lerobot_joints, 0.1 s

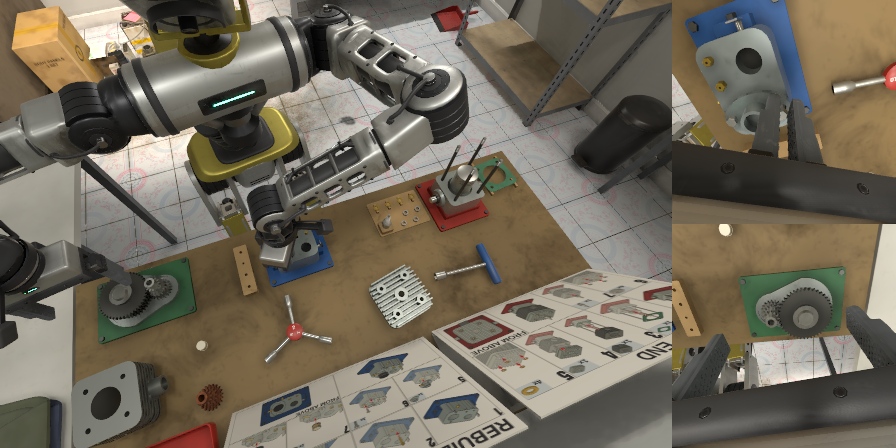R joints -4 89 25 131 -76 107 -137, 283 -349 225, 0 0 -100, 0 -100 0, 110. L joints 104 7 -111 110 97 -68 -29, 319 -26 92, 0 1 -100, 79 -61 -1, 9. Torso joints 390. Base. Camera 590 -49 736, -40 21 -89, 47 88 -1
{"right_j1.pos": -3.8, "right_j2.pos": 88.6, "right_j3.pos": 25.5, "right_j4.pos": 130.9, "right_j5.pos": -76.5, "right_j6.pos": 107.2, "right_j7.pos": -137.5, "right_grip.pos": 100, "left_j1.pos": 103.9, "left_j2.pos": 6.9, "left_j3.pos": -111.0, "left_j4.pos": 109.7, "left_j5.pos": 97.4, "left_j6.pos": -67.9, "left_j7.pos": -29.1, "left_grip.pos": 8, "t1.pos": 390.3, "forward.pos": 0.0, "left.pos": 0.0, "turn_left.pos": 0.0}

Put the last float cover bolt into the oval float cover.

{"right_j1.pos": -3.8, "right_j2.pos": 88.6, "right_j3.pos": 25.5, "right_j4.pos": 130.9, "right_j5.pos": -76.5, "right_j6.pos": 107.2, "right_j7.pos": -137.5, "right_grip.pos": 100, "left_j1.pos": 103.0, "left_j2.pos": 6.7, "left_j3.pos": -111.6, "left_j4.pos": 109.5, "left_j5.pos": 96.4, "left_j6.pos": -67.4, "left_j7.pos": -30.8, "left_grip.pos": 6, "t1.pos": 390.3, "forward.pos": 0.0, "left.pos": 0.0, "turn_left.pos": 0.0}
